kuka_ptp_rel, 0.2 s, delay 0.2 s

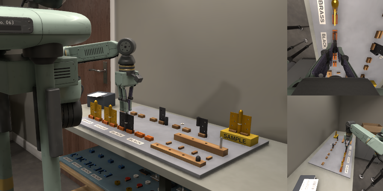R joints -75 106 66 124 63 99 41, 573 50 119, 0 0 -100, 99 -10 0, 14. Torso joints 618. Base. Camera -294 -798 425, 74 64 -21, 66 -75 2

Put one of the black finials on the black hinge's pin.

PTP_REL {A1 -0.04, A2 -0.24, A3 0.37, A4 0.29, A5 0.37, A6 -0.24, A7 -0.06}
GRIP(0.0)
